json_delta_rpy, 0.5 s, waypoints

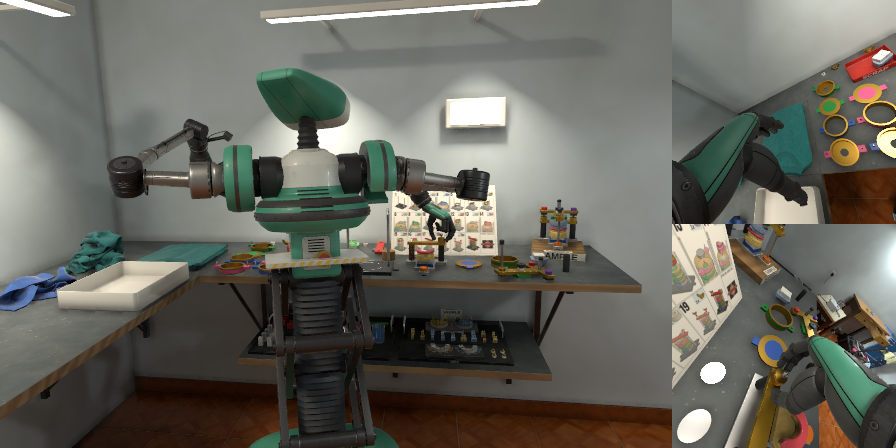R 321 -506 106, 0 0 -100, -46 -89 0, 33, tips 15 23 124, 24 71 125, 7 71 125, -10 40 66, -22 39 60. L 399 332 335, -1 1 -100, -100 -1 1, 96, tips 15 12 123, 21 -106 124, 4 -106 125, -13 -107 122, -28 -104 102. Base. Camera -1461 141 523, 97 -14 -19, -15 -99 -3

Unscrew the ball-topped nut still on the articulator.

{"right": {"position": {"x": -0.2, "y": 0.0, "z": 0.5}, "rotation": {"roll": 0.1, "pitch": 0.1, "yaw": -0.1}, "grip": 0.23, "thumb": {"thumb_x": 0.5, "thumb_y": 5.5, "thumb_z": 0.6}, "index": {"index_x": 0.0, "index_y": -5.2, "index_z": 0.0}, "middle": {"middle_x": 0.0, "middle_y": -5.2, "middle_z": 0.0}, "ring": {"ring_x": -0.1, "ring_y": 0.3, "ring_z": -1.1}, "little": {"little_x": 0.3, "little_y": -0.1, "little_z": 0.1}}, "left": {"position": {"x": -0.5, "y": -0.2, "z": 0.2}, "rotation": {"roll": -0.7, "pitch": -0.3, "yaw": -0.5}}, "base": {"forward": 0.2, "left": 0.5, "turn_left": 0.0}}
